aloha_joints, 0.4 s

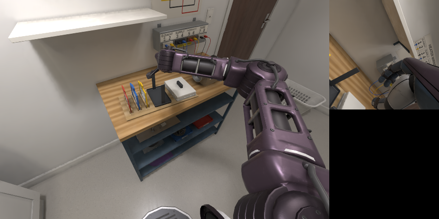R joints 94 45 -93 96 30 -67 59, 659 -215 258, 42 -32 -85, 90 6 42, 28, tips 12 19 104, 20 60 105, 5 60 105, -8 34 55, -18 33 50. Torso joints 697. Base. Camera 126 -30 568, 64 -23 -73, -34 -94 0
[1.640, 0.781, -1.618, 1.671, 0.523, -1.177, 1.028, 0.35, 0.012, 0.019, 0.104, 0.020, 0.060, 0.105, 0.005, 0.060, 0.105, -0.008, 0.034, 0.055, -0.018, 0.033, 0.050, 0.697, 0.000, 0.000, 0.000]

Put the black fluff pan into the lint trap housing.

[1.558, 0.775, -1.628, 1.670, 0.434, -1.160, 1.093, 0.36, 0.012, 0.019, 0.105, 0.020, 0.060, 0.106, 0.005, 0.060, 0.105, -0.009, 0.034, 0.054, -0.018, 0.033, 0.050, 0.697, 0.000, 0.000, 0.000]
